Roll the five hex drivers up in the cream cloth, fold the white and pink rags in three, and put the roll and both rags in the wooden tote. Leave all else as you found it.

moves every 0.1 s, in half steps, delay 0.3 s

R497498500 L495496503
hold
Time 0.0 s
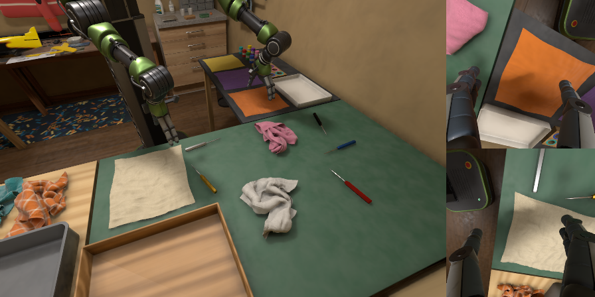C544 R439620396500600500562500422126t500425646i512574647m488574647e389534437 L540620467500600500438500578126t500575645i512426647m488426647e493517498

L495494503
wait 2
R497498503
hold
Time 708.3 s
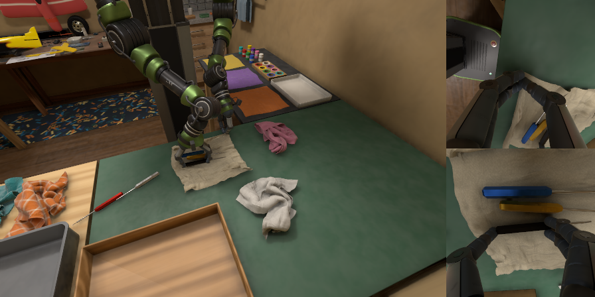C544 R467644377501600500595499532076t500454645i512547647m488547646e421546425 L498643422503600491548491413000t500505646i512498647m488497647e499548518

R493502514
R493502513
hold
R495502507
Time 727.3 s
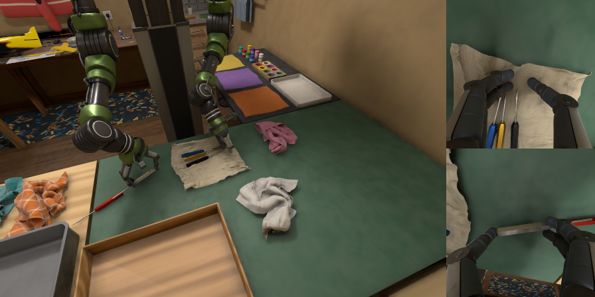C544 R425638358499600500427500432076t500453645i512548646m488545647e394552425 L499643395526596502545490411022t500520645i512481647m488481646e495555486

L524472551499496515500
L529478569497494520500
L530478576496492522500
L530480578496492522500
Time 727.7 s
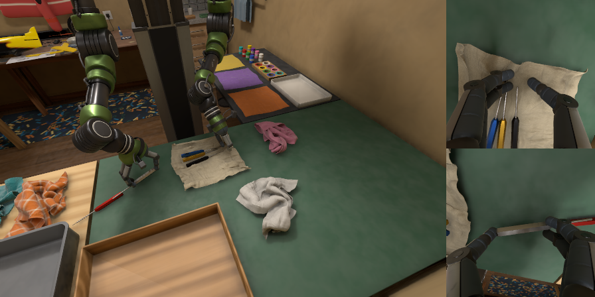C544 R425638358499600500427500432076t500453645i512548646m488545647e394552425 L499640396525597502545490411022t500520645i512481647m488481646e495554488

L528480576496492522500
L528480576496492522500
L528480571496492522500
L519486553
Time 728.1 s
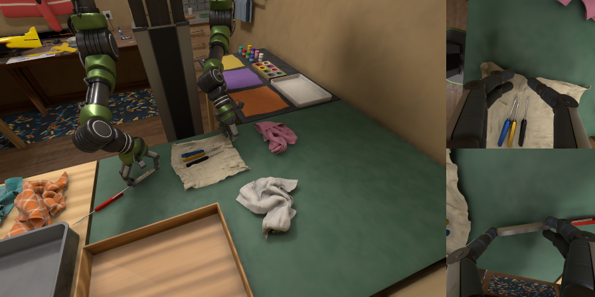C544 R425638358499600500427500432076t500453645i512548646m488545647e394552425 L503637407513599501549494413022t500520645i512481647m488481646e496553502

L509492529499496508500
L502498511
hold
hold
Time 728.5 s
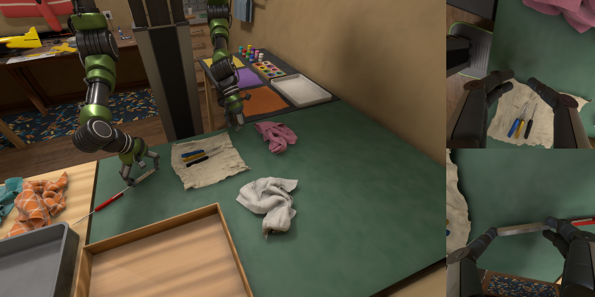C544 R425638358499600500427500432076t500453645i512548646m488545647e394552425 L508634419501600500554499416022t500520645i512481647m488481646e492549515

hold
R506496506 L499498502
R515494512500502500500
R528490518500504500500
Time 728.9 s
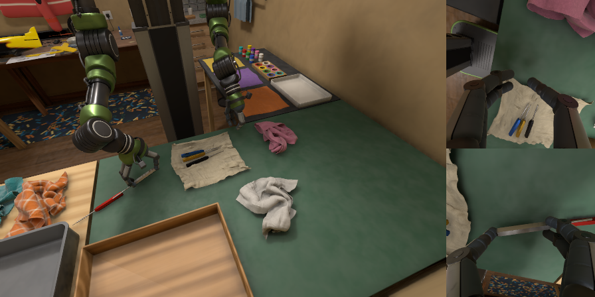C544 R425638358499600500427500432076t500453645i512548646m488545647e394552425 L508633420500600500554500416022t500520645i512481647m488481646e491549516

R540490525500506500500
R553490531500508500500
R564492540500510500500
R580494545497512501500
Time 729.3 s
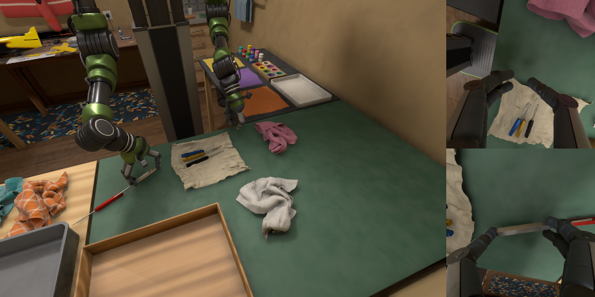C544 R427637359499600500426500432076t500453645i512548646m488545647e395552426 L508633420500600500554500416022t500520645i512481647m488481646e491549516

R592496552497514501500
R602498555497514503500
R603498556497514503500
R605498556497514503500
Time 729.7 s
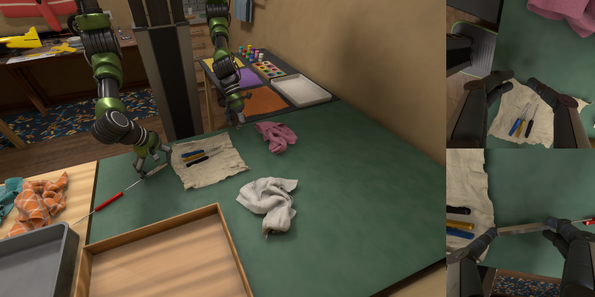C544 R437636365499600500423499436076t500453645i512548646m488545647e396553430 L508633420500600500554500416022t500520645i512481647m488481646e491549516

R603500557497514503500
R605498558497514503500
R603498557497514501500
R603498555497514501500
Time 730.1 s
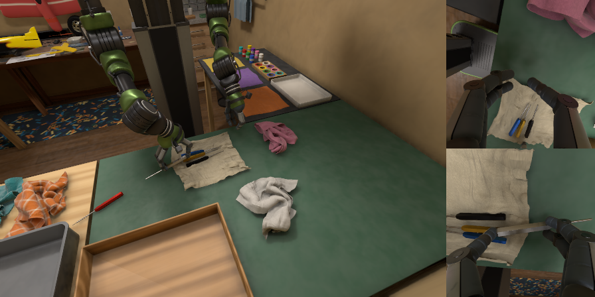C544 R453636373496600498418496443076t500453645i512548646m488545647e398553434 L508633420500600500554500416022t500520645i512481647m488481646e491549516

R602500555497514501500
R595502550497514503500
R581506546499512504500
R566510536497510503500
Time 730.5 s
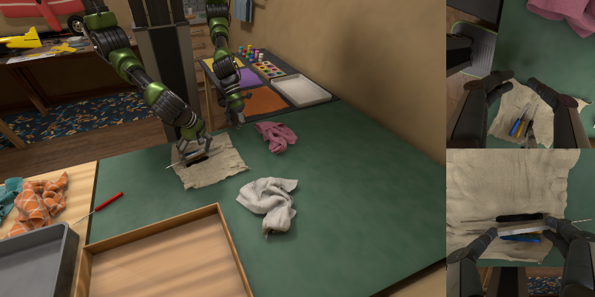C544 R471636382493600497414493449076t500453645i512548646m488545647e402553434 L508633420500600500554500416022t500520645i512481647m488481646e491549516

R551514529497508503500
R537518521
R526518516499504502500
R514518509499502502500
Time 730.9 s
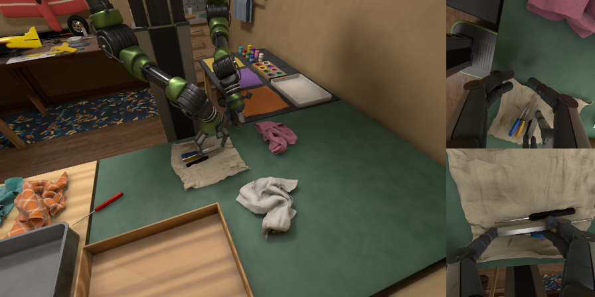C544 R485637390491599496411490456076t500453645i512548646m488545647e409551433 L508633420500600500554500416022t500520645i512481647m488481646e491549516

R506518506
R501516503
R499512502
hold
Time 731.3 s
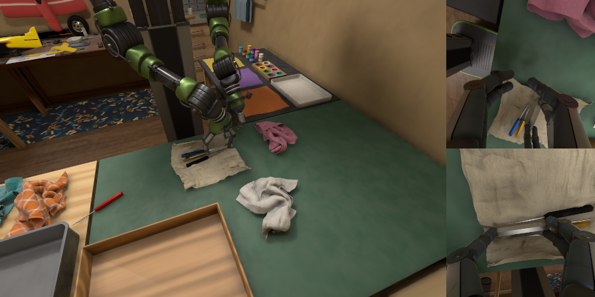C544 R490640392489599495410488458076t500453645i512548646m488545647e414550431 L508633420500600500554500416022t500520645i512481647m488481646e491549516

R497502501
hold
hold
hold
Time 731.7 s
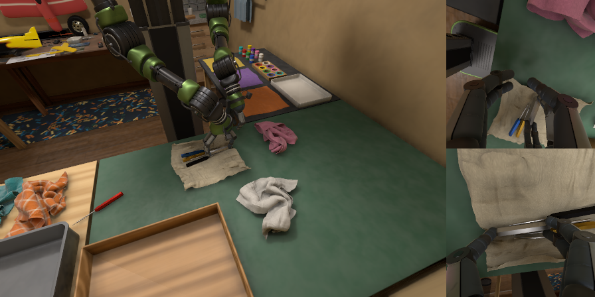C544 R491643393488599495410487459076t500453645i512548646m488545647e415550431 L508633420500600500554500416022t500520645i512481647m488481646e491549516

hold
R498498499
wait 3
Rt500509500i500492500m500493500
Rt500500501i500499501m500501501
Rt500490501i500508501m500511501
Rt500487500i500510500m500514500
Rt500488500i500510500m500514499
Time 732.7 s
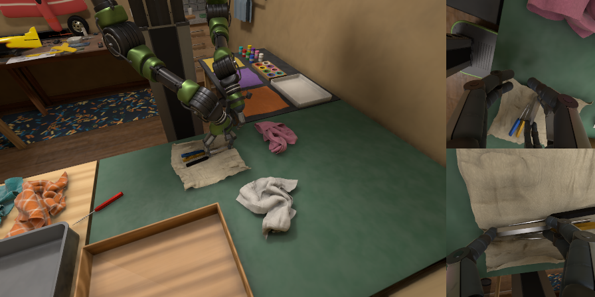C544 R491643392488599495410488459076t500453645i512548646m488545647e415550431 L508633420500600500554500416022t500520645i512481647m488481646e491549516

Rt500494499i500505499m500507498
R497500501m500502499
hold
hold
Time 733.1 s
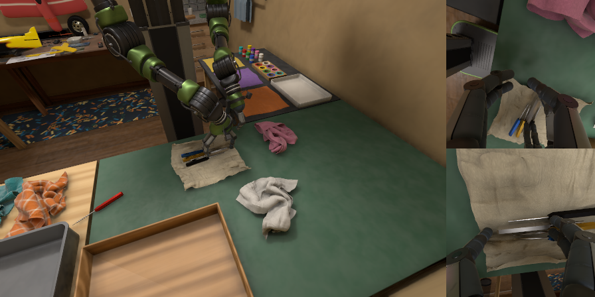C544 R491643392488599495410487459098t500442646i512557647m488557647e415550431 L508633420500600500554500416022t500520645i512481647m488481646e491549516

hold
R499494502t500499500
R499486502
R499478504
R496472501
R485472495501500498500
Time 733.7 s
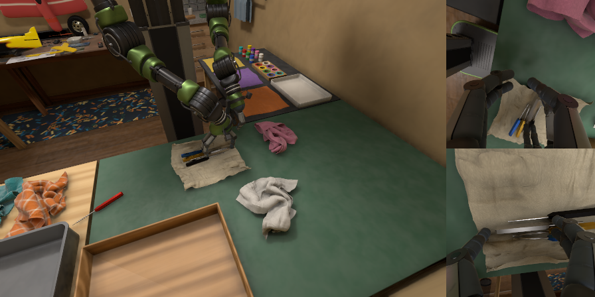C544 R490643392488599495410487459102t500440645i512559646m488559646e415550431 L508633420500600500554500416022t500520645i512481647m488481646e491549516

R472474484502498494500
R452478473503496492500
R435484462503496491500
R421488453503494491500
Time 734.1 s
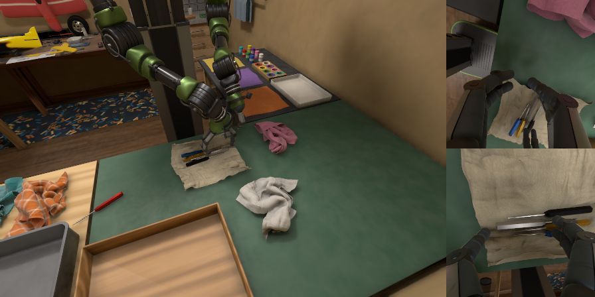C544 R490639392489599495410488459102t500439645i512559646m488559646e413550432 L508633420500600500554500416022t500520645i512481647m488481646e491549516

R410492449505492493500
R404494443502490494500
R398498441501490496500
R394500439501490498500
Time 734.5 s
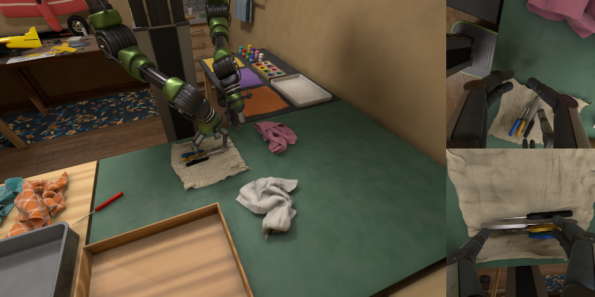C544 R481636387494600497410493456102t500439645i512559646m488559646e406552433 L508633420500600500554500416022t500520645i512481647m488481646e491549516

R392502439500490500500
R391502436500490500500
R391502436500490500500
R393502437501490498500
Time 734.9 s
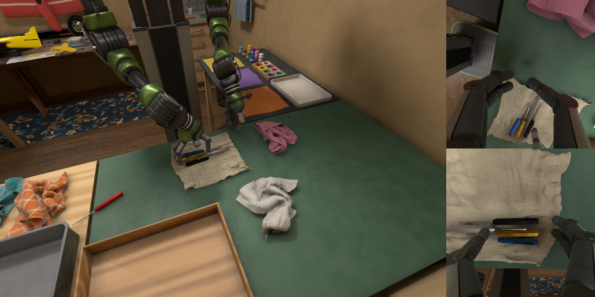C544 R465636377497600498413497451102t500439645i512559646m488559646e400553434 L508633420500600500554500416022t500520645i512481647m488481646e491549516

R392500439501488498500
R392500439502488501500
R392500439502490501500
R393500437502490501500
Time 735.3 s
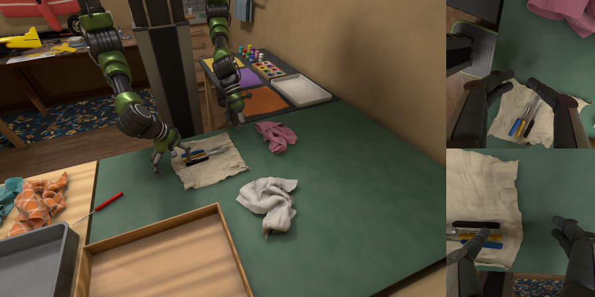C544 R447636366498600498416498446102t500439645i512559646m488559646e397553431 L508633420500600500554500416022t500520645i512481647m488481646e491549516

R392502439500490500500
R392502439500490500500
R394502439501490498500
R400504441501490498500
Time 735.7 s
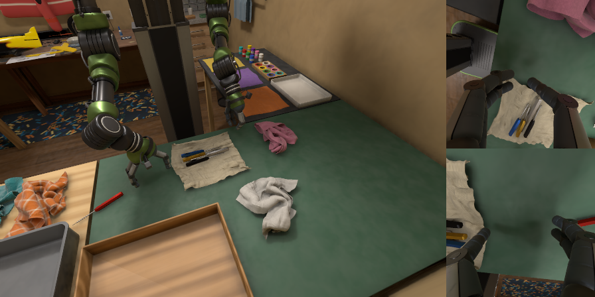C544 R430637356499600499419499441102t500439645i512559646m488559646e395552425 L508633420500600500554500416022t500520645i512481647m488481646e491549516

R409506447500490500500
R421510453500492500500
R434514460499492502500
R448512467
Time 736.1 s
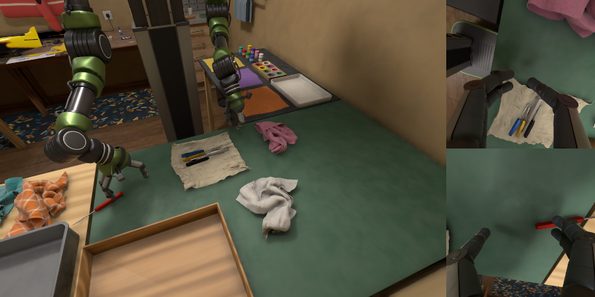C544 R412637345501600500423500436102t500439645i512559646m488559646e392549414 L508633420500600500554500416022t500520645i512481647m488481646e491549516

R461510478499496502500
R477506488
hold
hold
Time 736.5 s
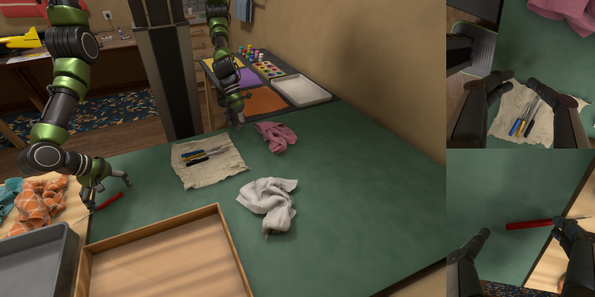C544 R401640338501600500426500433102t500439645i512559646m488559646e389544403 L508633420500600500554500416022t500520645i512481647m488481646e491549516

hold
hold
hold
hold
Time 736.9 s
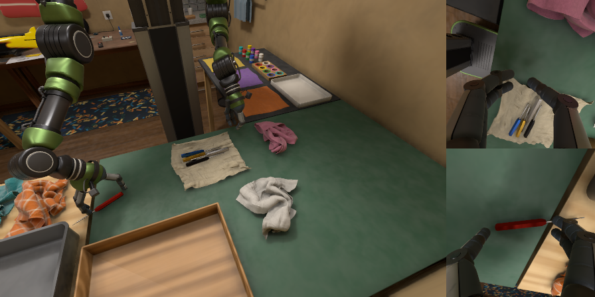C544 R397640336500600500426500432102t500439645i512559646m488559646e387542400 L508633420500600500554500416022t500520645i512481647m488481646e491549516

R502496501
hold
R503498503
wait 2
R499498502
hold
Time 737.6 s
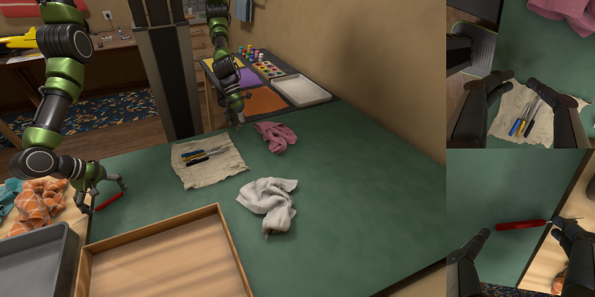C544 R398640336500600500426500432102t500439645i512559646m488559646e388542400 L508633420500600500554500416022t500520645i512481647m488481646e491549516

R499500502
R501504503500498500500
R501510504500496500500
R501516504
R501518504500496500500
R501518503
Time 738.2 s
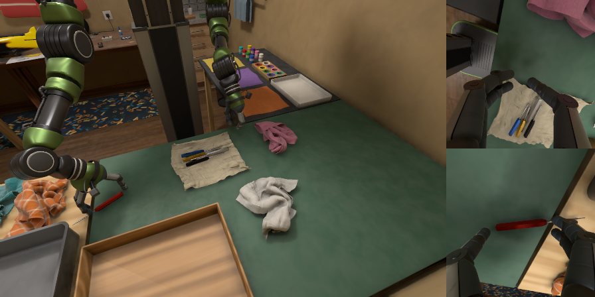C544 R398641336500600500426500432102t500439645i512559646m488559646e388542400 L508633420500600500554500416022t500520645i512481647m488481646e491549516

R501514503
R500510500
hold
R499502502
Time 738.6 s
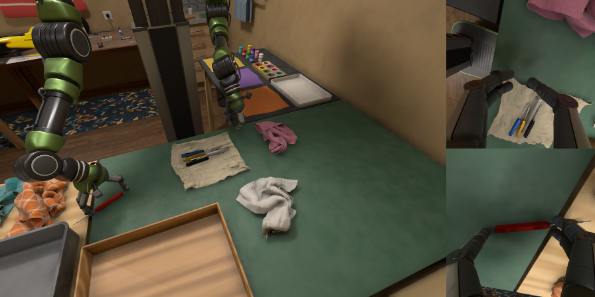C544 R398644337500600500428500431102t500439645i512559646m488559646e388540397 L508633420500600500554500416022t500520645i512481647m488481646e491549516

hold
hold
Rt500505500i500495500m500495500
Ri500494500m500494500
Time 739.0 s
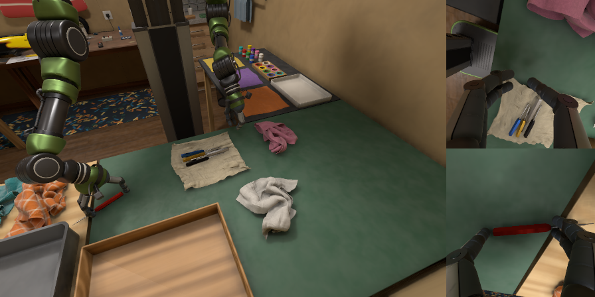C544 R398645336500600500428500431102t500439645i512559646m488559646e388539394 L508633420500600500554500416022t500520645i512481647m488481646e491549516

Rt500506500m500494500
Rt500506500i500493500m500494500
Rt500506500i500493501m500499500
Rt500506500i500493501
Rt500506500i500493501
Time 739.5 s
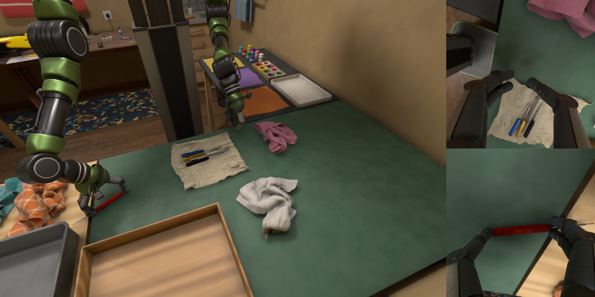C544 R398645336500600500428500431094t500444645i512556646m488555646e388539395 L508633420500600500554500416022t500520645i512481647m488481646e491549516

Rt500501501
hold
hold
Ri500494500
hold
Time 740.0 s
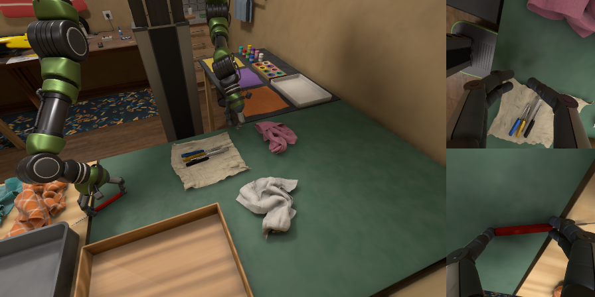C544 R398645336500600500428500431088t500449645i512553646m488555646e388539395 L508633420500600500554500416022t500520645i512481647m488481646e491549516

Rt500499499
Rt500499500i500494501
hold
hold
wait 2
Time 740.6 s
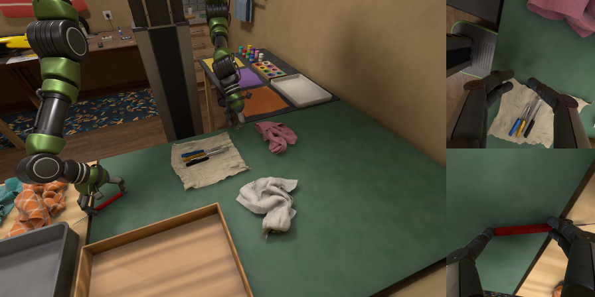C544 R398645336500600500428500431088t500447645i512550646m488555646e388539394 L508633420500600500554500416022t500520645i512481647m488481646e491549516

hold
Rt500501500i500498500m500497501
Rt500506500i500495500m500494501
Rt500510500i500492500m500491501
Rt500511500i500491500
Rt500511500i500490500m500489500
hold
Rt500511500m500489500
Ri500491500
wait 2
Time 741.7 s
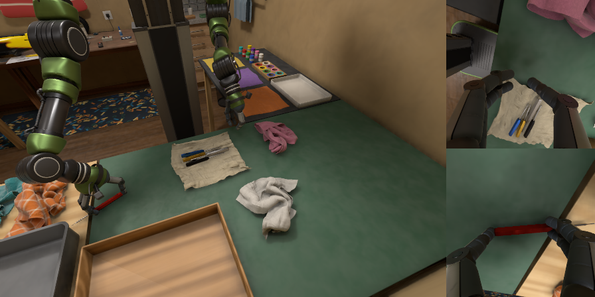C544 R398645336500600500428500431083t500450645i512548646m488552646e388539395 L508633420500600500554500416022t500520645i512481647m488481646e491549516

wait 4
R501496503
R501492503
R501486503
R499482504
R499478504t500511499i500491500m500490500
R499474502
R500472500
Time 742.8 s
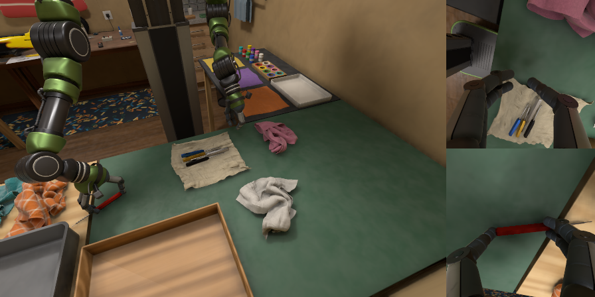C544 R398644336500600500428500431077t500453645i512544646m488549646e388540396 L508633420500600500554500416022t500520645i512481647m488481646e491549516

R499476502
R499480502
R501486503
R501492503
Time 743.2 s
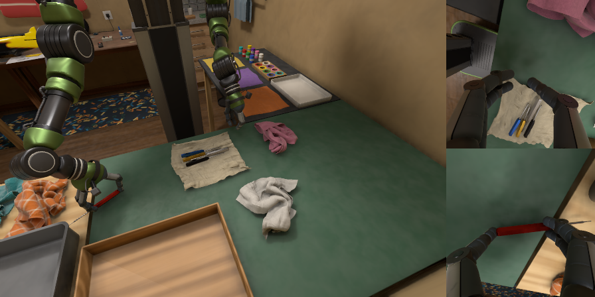C544 R398640337500600500428500431076t500453645i512544646m488549646e388542400 L508633420500600500554500416022t500520645i512481647m488481646e491549516

hold
hold
R508496507500502500500
R520494516500504500500
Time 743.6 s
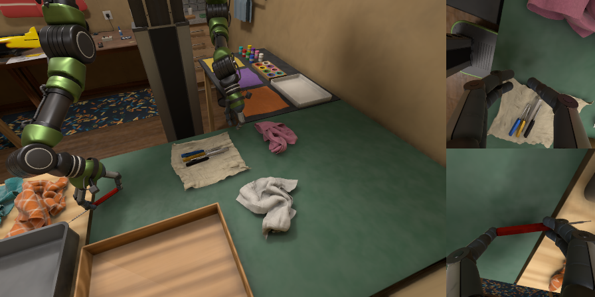C544 R398638337500600500428500431076t500453645i512544646m488549646e388543401 L508633420500600500554500416022t500520645i512481647m488481646e491549516

R536492525500506500500
R548488532500508500500
R560488540500510500500
R570490548500510500500
R582494556498512499500
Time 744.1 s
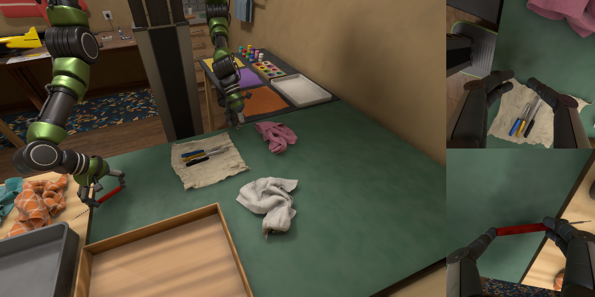C544 R402637339500600500426500432076t500453645i512544646m488549646e389544404 L508633420500600500554500416022t500520645i512481647m488481646e491549516

R591496562498512499500
R596498565498512499500
R599498569500512500500
R599498569500512500500
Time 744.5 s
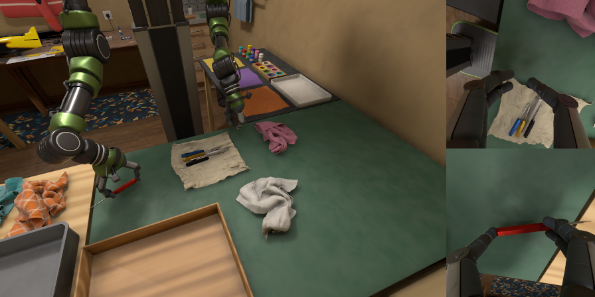C544 R413636346500600500422500437076t500453645i512544646m488549646e392549414 L508633420500600500554500416022t500520645i512481647m488481646e491549516

R599498569499512502500
R599498569500512500500
R599498569498512499500
R597498568498512499500
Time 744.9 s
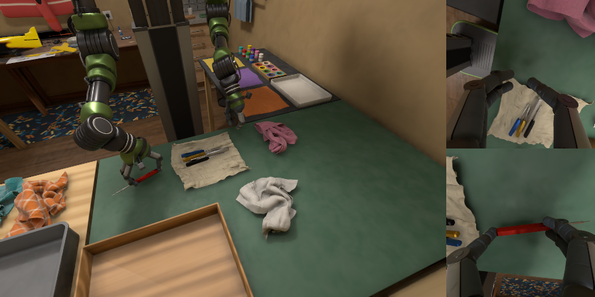C544 R430636357499600500418499442076t500453645i512544646m488549646e395552425 L508633420500600500554500416022t500520645i512481647m488481646e491549516

R597498568498512499500
R597498568500512500500
R597498568500512500500
R597498568500512500500
